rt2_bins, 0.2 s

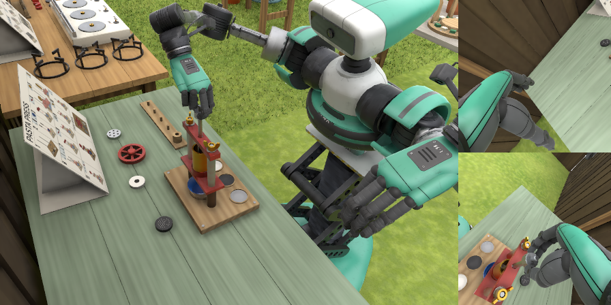R 511 -91 1079, -1 -1 -100, -6 100 -1, 19, tips 15 29 124, 23 64 125, 5 63 124, -10 40 60, -21 40 54. L 459 397 1185, 0 0 -100, -95 30 0, 96, tips 15 12 123, 21 -106 124, 4 -106 125, -13 -107 122, -28 -104 102. Base. Camera 836 561 1592, -40 -63 -67, -86 51 3

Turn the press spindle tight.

0 128 128 128 128 128 45 244 128 128 128 128 128 128 128 128 128 128 128 128 128 128 128 128 128 128 128 128 128 0 128 128 128 128 128 128 128 128 128 128 128 128 128 128 128 128 128 128
